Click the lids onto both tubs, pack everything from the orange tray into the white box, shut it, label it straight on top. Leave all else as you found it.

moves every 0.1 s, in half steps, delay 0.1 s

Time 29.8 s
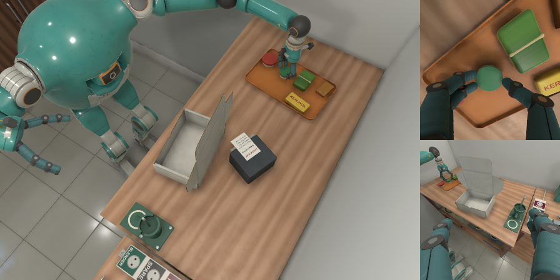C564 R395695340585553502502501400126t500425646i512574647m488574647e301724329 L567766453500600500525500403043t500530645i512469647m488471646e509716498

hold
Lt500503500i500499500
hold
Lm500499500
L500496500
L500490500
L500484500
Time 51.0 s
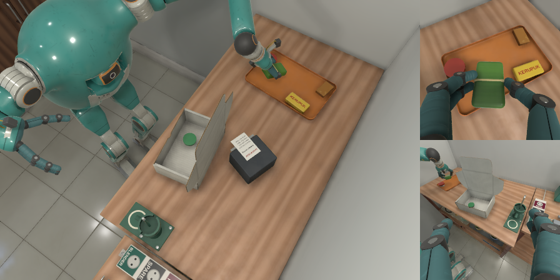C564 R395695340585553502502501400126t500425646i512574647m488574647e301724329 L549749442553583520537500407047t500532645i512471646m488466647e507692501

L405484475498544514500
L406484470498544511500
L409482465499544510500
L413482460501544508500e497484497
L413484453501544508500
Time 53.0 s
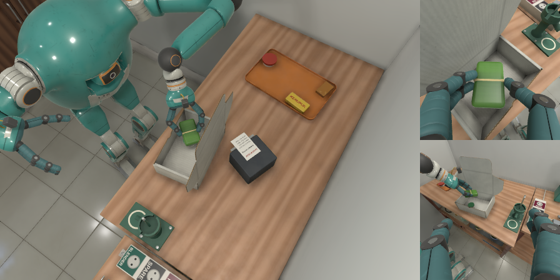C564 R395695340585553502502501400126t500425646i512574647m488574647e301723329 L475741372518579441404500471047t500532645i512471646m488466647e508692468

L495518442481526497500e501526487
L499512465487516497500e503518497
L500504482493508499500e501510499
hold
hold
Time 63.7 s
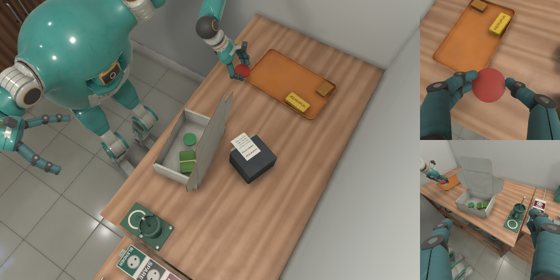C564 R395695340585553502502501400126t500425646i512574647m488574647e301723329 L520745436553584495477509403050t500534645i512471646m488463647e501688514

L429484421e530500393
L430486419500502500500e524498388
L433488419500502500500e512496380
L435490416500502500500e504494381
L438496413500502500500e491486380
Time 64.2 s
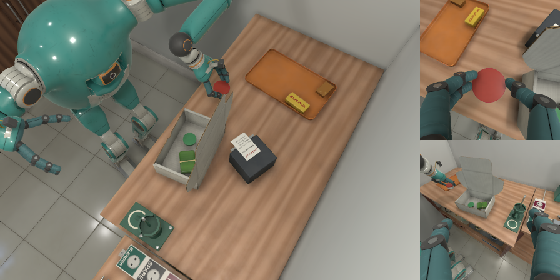C564 R395695340585553502502501400126t500425646i512574647m488574647e301723329 L501741414554584494476509403050t500534645i512471646m488463647e508688485

L442498409499502499500e480480384
L450502405498504496500e468472389
L459506405500504494500e461474396
L466508406498502496500
L473514410498502496500
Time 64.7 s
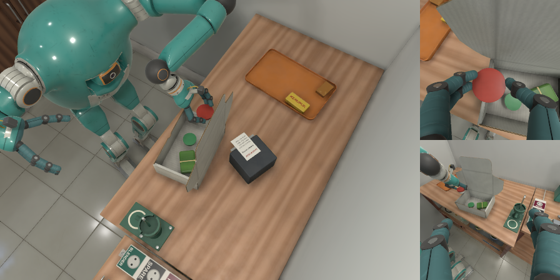C564 R395695340585553502502501400126t500425646i512574647m488574647e301723329 L488742389556582493474510404050t500534645i512471646m488463647e502682453

L483514426498502496500
L491510450
L497504473499502499500
hold
L500500500
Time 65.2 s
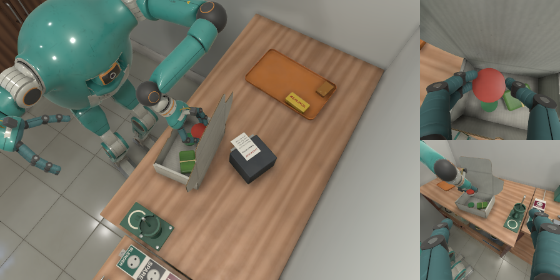C564 R395695340585553502502501400126t500425646i512574647m488574647e301723329 L485744374558581492473510404050t500534645i512471646m488463647e495685438

hold
hold
L510514495
L519530490
L519548490
L511562494
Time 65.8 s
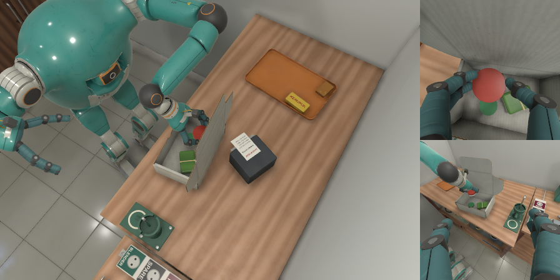C564 R395695340585553502502501400126t500425646i512574647m488574647e301724329 L487747374558581492473509404050t500534645i512471646m488463647e495687438

L504568498
L500564500
L500550500
L500534500
L500524500
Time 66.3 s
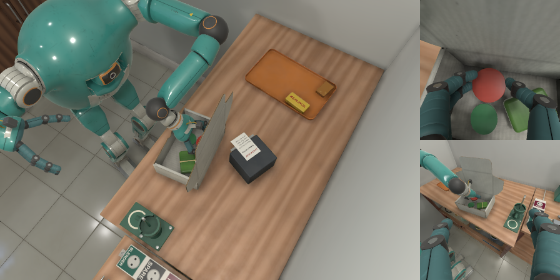C564 R395695340585553502502501400126t500425646i512574647m488574647e301724329 L488763373558581492473509404050t500534645i512471646m488463647e496696436

L499518501
hold
L500502500
hold
hold
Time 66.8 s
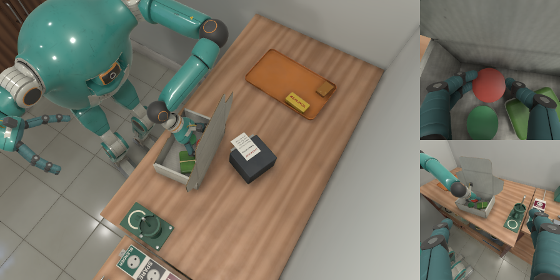C564 R395695340585553502502501400126t500425646i512574647m488574647e301724329 L488767373558581492473509404050t500534645i512471646m488463647e496699435

Lt500495499m500507499
Lt500498500m500502500
Lt500501500i500499500m500499500
Lt500502500i500497500m500498500
Lt500504500i500496500m500497500
Lt500505500i500495500m500496500
Li500492500
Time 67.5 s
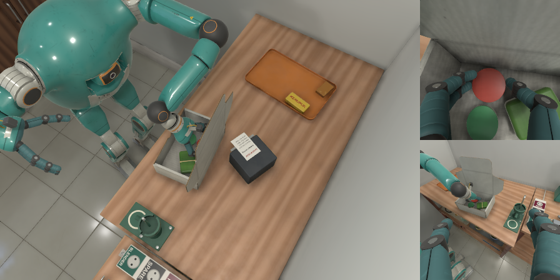C564 R395695340585553502502501400126t500425646i512574647m488574647e301724329 L488767373558581492473509404054t500536645i512469646m488461647e496699435

Lm500499500
Li500494501m500502500
Lt500501500
hold
hold
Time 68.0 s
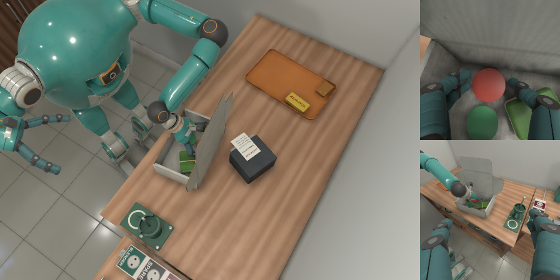C564 R395695340585553502502501400126t500425646i512574647m488574647e301724329 L488767373558581492473509404063t500540645i512460647m488460647e496699435

L500482500t500499500i500501500e497482500
L500460500t500493499i500506499m500505499
L500428500t500497500i500503500m500503500
L499408501t500493499i500505499m500505499
L499400510500502500500t500485497i500512498m500512498
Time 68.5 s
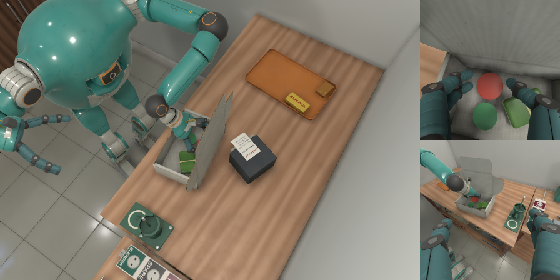C564 R395695340585553502502501400126t500425646i512574647m488574647e301724329 L488756373558581491473509404056t500537645i512464646m488463646e496693436

L500410524501504501500t500500501i500501500m500501500
L508448558502508504500t500504501
L515486588502514510500
L526510603502516510500
L532514603502516507500e536498622
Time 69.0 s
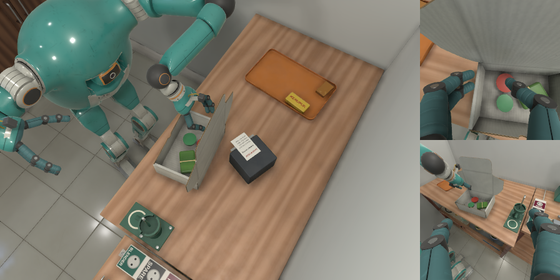C564 R395695340585553502502501400126t500425646i512574647m488574647e301724329 L490742387553584487465508407053t500535645i512466646m488465646e501683451

L539516598503516505500
L547516592503516505500
L558518586502516504500
L570518578501516501500
L579518565503516500500
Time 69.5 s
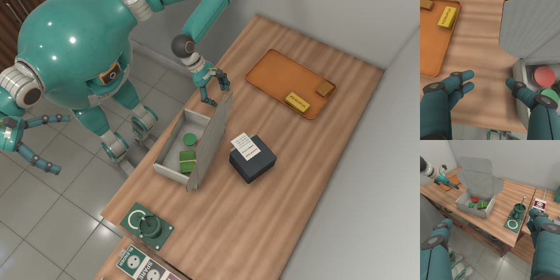C564 R395695340585553502502501400126t500425646i512574647m488574647e301724329 L503746412547586480450508414054t500536645i512465646m488465646e507685486

L590520553501516499500
L597522541500516497500
L600520529500516494500
L603518519498516493500
L604518512495516490500e489502525
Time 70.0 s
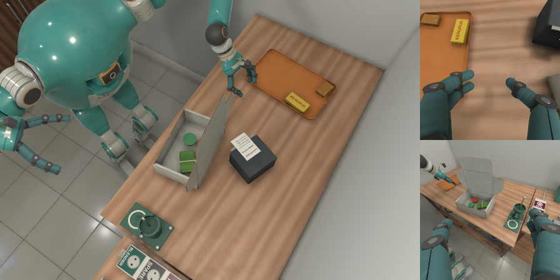C564 R395695340585553502502501400126t500425646i512574647m488574647e301724329 L528752424546585474438509422054t500536645i512465646m488465646e502689511

L604518509494516489500
L602514505494516489500
L604516504495516488500
L601516501493518486500
L595514501491516486500
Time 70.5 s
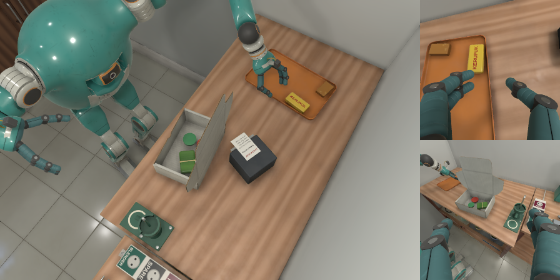C564 R395695340585553502502501400126t500425646i512574647m488574647e301724329 L556756425549579462428512432054t500536645i512465646m488465646e501691515

L585512500491514486500
L561508500491510489500
L537504501495506493500
L517502499498502496500
L504500498499500499500
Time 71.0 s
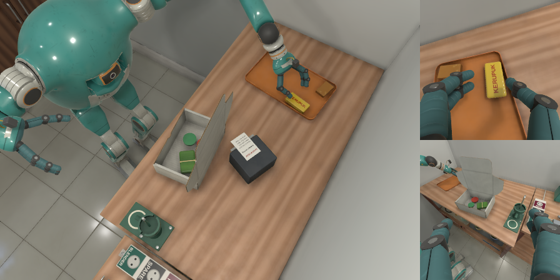C564 R395695340585553502502501400126t500425646i512574647m488574647e301724329 L574758425551571452423514438054t500536645i512465646m488465646e503694512

hold
hold
L506510487
L510524474500502500500
L511536470
L509538478
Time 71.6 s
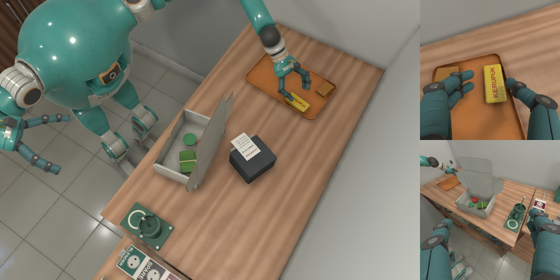C564 R395695340585553502502501400126t500425646i512574647m488574647e301724329 L575760422551571451422514438054t500536645i512465646m488465646e505696509

L507530493e507506480
L509520505
L513508512
L515504516
L515500516
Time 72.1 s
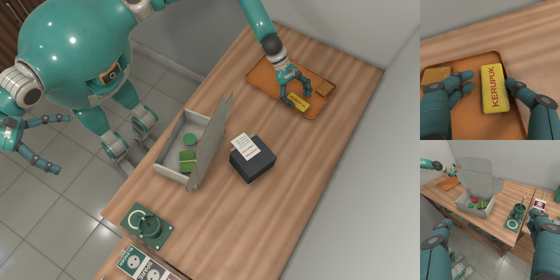C564 R395695340585553502502501400126t500425646i512574647m488574647e301724329 L578767421551571451422514439054t500536645i512465646m488465646e507698505

L512502513
L504510504
L497516497
L496512496
hold
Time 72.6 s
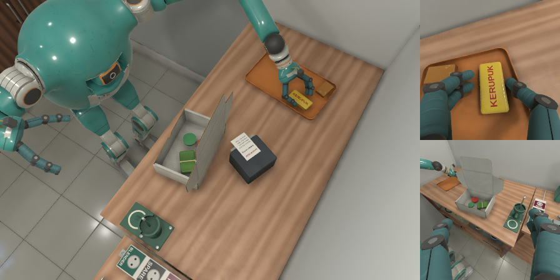C564 R395695340585553502502501400126t500425646i512574647m488574647e301724329 L580769423551571451422514439054t500536645i512465646m488465646e507699505

hold
hold
Lt500492500i500508500m500508500
Lt500499500i500501500m500501500
Lt500495500i500503500m500504500
Lt500495500i500505500m500505500
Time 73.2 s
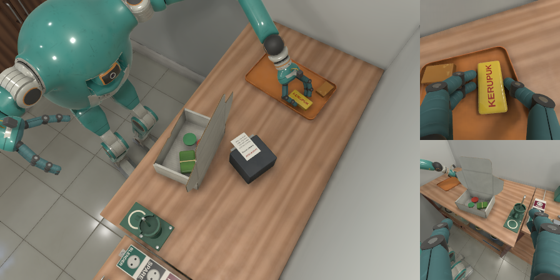C564 R395695340585553502502501400126t500425646i512574647m488574647e301724329 L579770423551571451422514439047t500533645i512469646m488468647e507699505

Lt500495500i500505500m500505500
Lt500495500i500505500m500505500
Lt500501500i500505500m500500499
Lt500497500i500501500m500502500
Lt500494498i500502499m500505499
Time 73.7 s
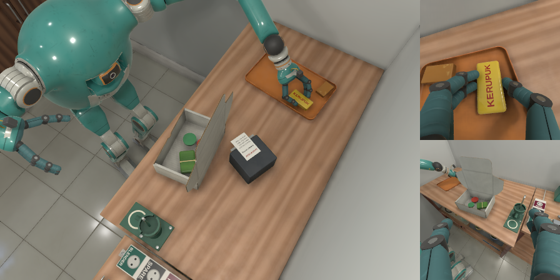C564 R395695340585553502502501400126t500425646i512574647m488574647e301724329 L579770423551571451422514439040t500529646i512475646m488470647e507699505

Lt500492498i500502499m500506499
Li500503499m500508499
hold
hold
L500480500
L497458500501502501500i500501500
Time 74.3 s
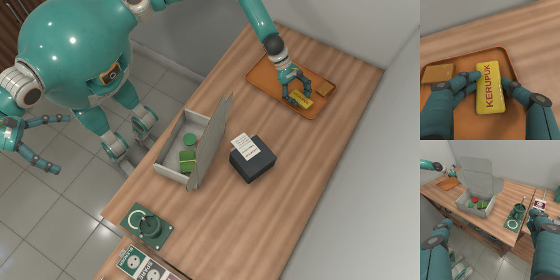C564 R395695340585553502502501400126t500425646i512574647m488574647e301724329 L579770423551571451422514439036t500527645i512477645m488470647e507699505

L486432498503504503500
L469420499506508505500
L436442500512514511500
L406476500516520515500
L397490499516522515500
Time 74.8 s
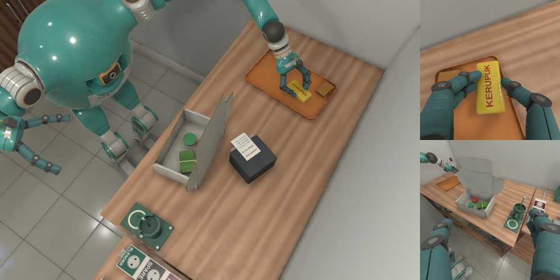C564 R395695340585553502502501400126t500425646i512574647m488574647e301724329 L571754423545575452418514444036t500527645i512478645m488470647e504693510

L395488501516522515500
L392486501516522512500
L392482498513522509500
L395480498512520508500
L395478495510518506500
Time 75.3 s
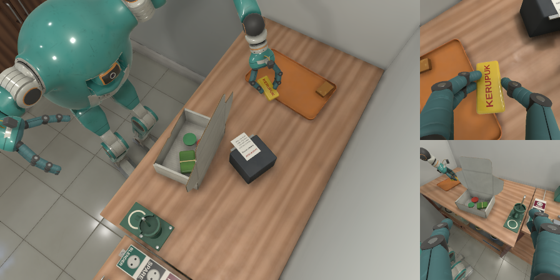C564 R395695340585553502502501400126t500425646i512574647m488574647e301724329 L542751423527586456407511464036t500527645i512478645m488470647e500689517

L396478491506518505500
L397476487504518504500e495486503
L397476481503516503500e499484492
L398476474501514501500
L400478462499514501500
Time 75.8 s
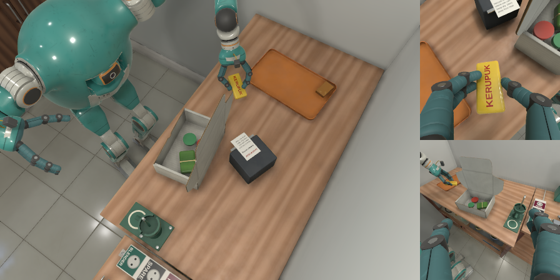C564 R395695340585553502502501400126t500425646i512574647m488574647e301723329 L513745420517589458402509481036t500527645i512478645m488470647e498686518

L405480451497514500500
L413482439494514500500
L422488428493512499500e525488421
L432494416490512499500e523488411
L442500409489510498500e521494404
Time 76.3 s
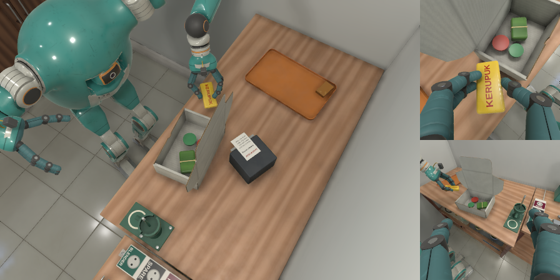C564 R395695340585553502502501400126t500425646i512574647m488574647e301723329 L489740406512588454401510493036t500527645i512478645m488470647e503683504

L453506402486510498500e517502403
L463510400483510498500
L471516400481508497500
L478518398480506498500
L484518403480506498500
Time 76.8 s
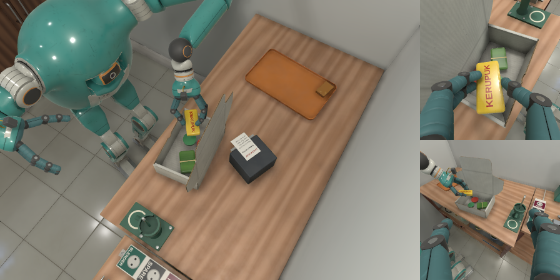C564 R395695340585553502502501400126t500425646i512574647m488574647e301723329 L477741379510581442401512500036t500527645i512478645m488470647e507685478

L489518413481506497500
L493514438484504497500e497524455
L496508462489502498500e496516475
L499504483e498506487
L501502496t500495499m500509498
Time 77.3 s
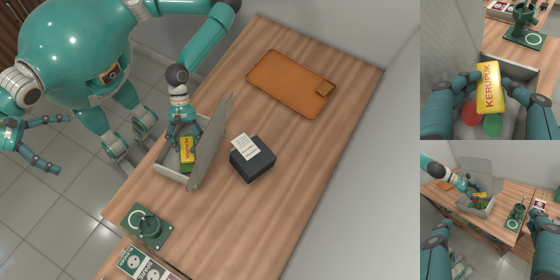C564 R395695340585553502502501400126t500425646i512574647m488574647e301723329 L474745359509571430401514502036t500527645i512478645m488470647e507692462

hold
hold
L497518500
L494540500
L494558500
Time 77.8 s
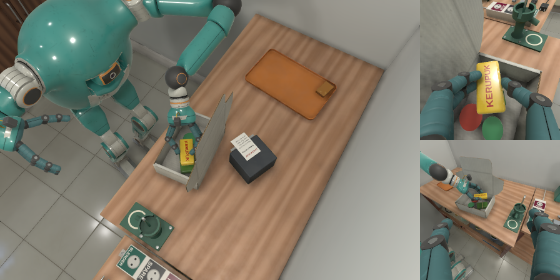C564 R395695340585553502502501400126t500425646i512574647m488574647e301723329 L473748358509571430401514502036t500527645i512478645m488470647e507693462

L497562500
L500554500
L500538500
L500526500
L501520501
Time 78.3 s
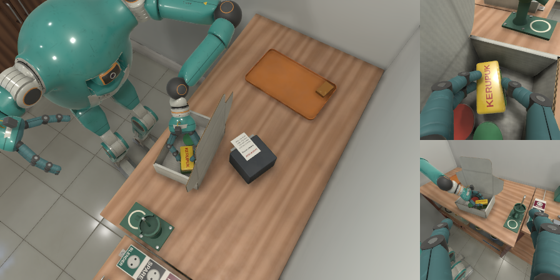C564 R395695340585553502502501400126t500425646i512574647m488574647e301724329 L473761358509571430401514502036t500527645i512478645m488470647e508703460

L501512501
hold
hold
Lt500497500m500504499
Lt500499500m500501500
Lt500501500i500498500m500498500
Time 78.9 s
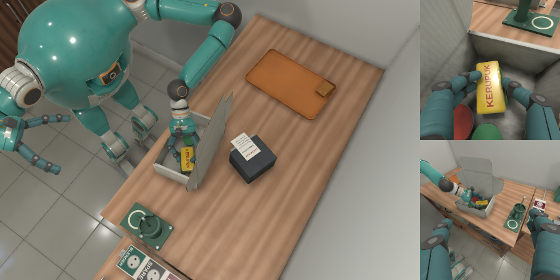C564 R395695340585553502502501400126t500425646i512574647m488574647e301724329 L473763358509571430401514502036t500528645i512478645m488470647e508705460

Lt500503500i500497500m500497500
Lt500504500i500495500m500496500
Lt500504500
Li500494501m500500499
Li500494501m500501500
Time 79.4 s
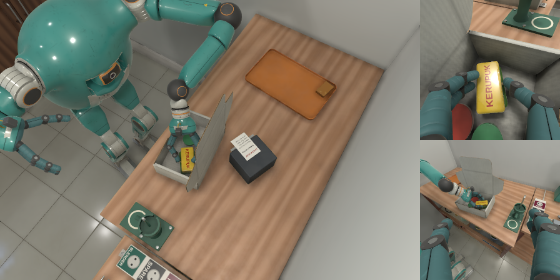C564 R395695340585553502502501400126t500425646i512574647m488574647e301724329 L473763358509571430401514502045t500532646i512474645m488466647e508705460

Lt500501500
Lm500501500
hold
hold
L500482500t500509500i500491500m500492500e500482503
L500460500t500514500i500486500m500487500e499466504
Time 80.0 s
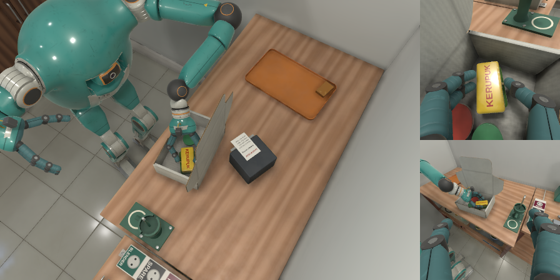C564 R395695340585553502502501400126t500425646i512574647m488574647e301724329 L473763358509571430401514502048t500533646i512468646m488468647e508705460

L500430500e498452509
L502410504501498501500e495442512
Re500500500 L505416528509492502500e494434524
L509434556516486503500
L515460580523482504500
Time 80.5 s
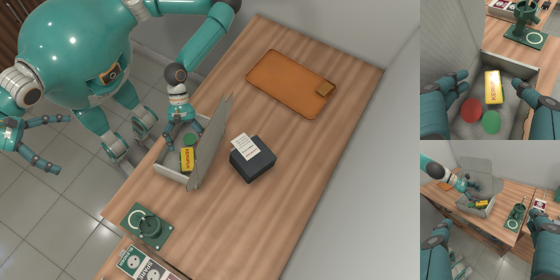C564 R395695340585553502502501400126t500425646i512574647m488574647e301724329 L474744363511573433401513499074t500546646i512455646m488455647e507692463

L520482595526478507500
L525492599523478507500
L530494599519478506500e497478572
L539496598517480505500e495482581
L544498595514482505500e493492590
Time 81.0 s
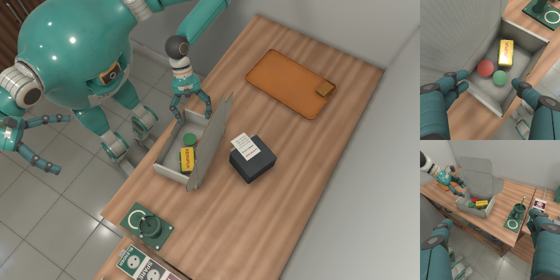C564 R395695340585553502502501400126t500425646i512574647m488574647e301724329 L480739389517586451402509482075t500546646i512455646m488455647e507682479

L551498590510482504500e489500594
L558500586507482504500e483504595
L569502579506484502500
L578506572503486503500
L586508560500486500500
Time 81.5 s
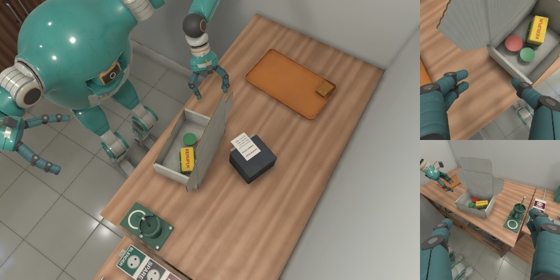C564 R395695340585553502502501400126t500425646i512574647m488574647e301724329 L496740412521589461406508467075t500546646i512455646m488455647e503682505

L592508550499486499500
L597510538499488499500
L600512529497490497500
L602514521494490495500
L602516515494490495500
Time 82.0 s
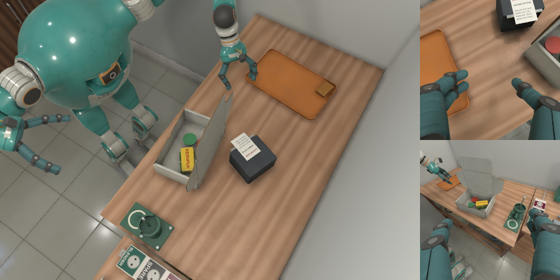C564 R395695340585553502502501400126t500425646i512574647m488574647e301724329 L522742423526588461410507457075t500546646i512455646m488455647e497686519

L601518509494490495500
L602518505493492493500
L601518504491492492500
L604520504491492492500e512504481
L601520504491494492500
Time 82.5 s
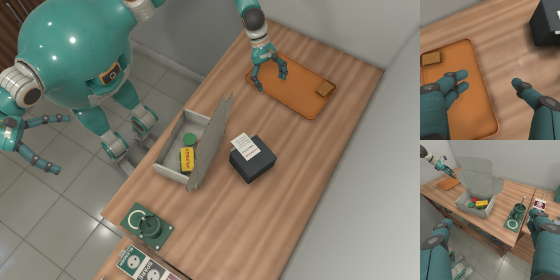C564 R395695340585553502502501400126t500425646i512574647m488574647e301723329 L550747425534584457414509449075t500546646i512455646m488455647e499689518

L602518505490494491500
L600524508491494492500
L600522511491494492500
L600522516491494492500
L599522521490494491500
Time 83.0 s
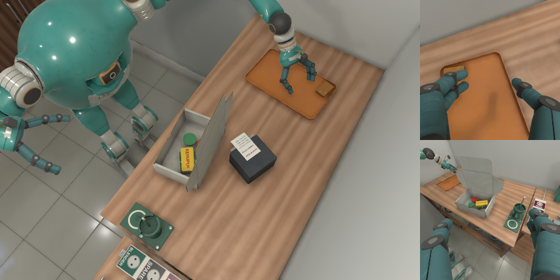C564 R395695340585553502502501400126t500425646i512574647m488574647e301723329 L578752427542577452418510444075t500546646i512455646m488455647e504693510

L591522527491496492500
L578520529493496493500
L557514523495498493500
L535508515
L517502507
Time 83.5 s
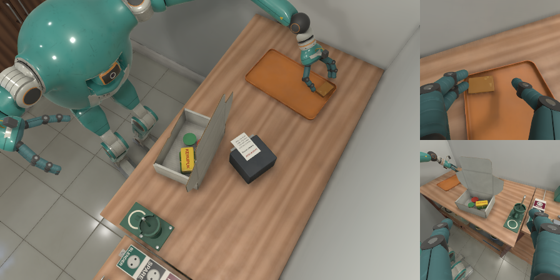C564 R395695340585553502502501400126t500425646i512574647m488574647e301723329 L599757434547571448420511441075t500546646i512455646m488455647e508702502

L506500502499498499500
hold
hold
L510514501
L521530503500498500500
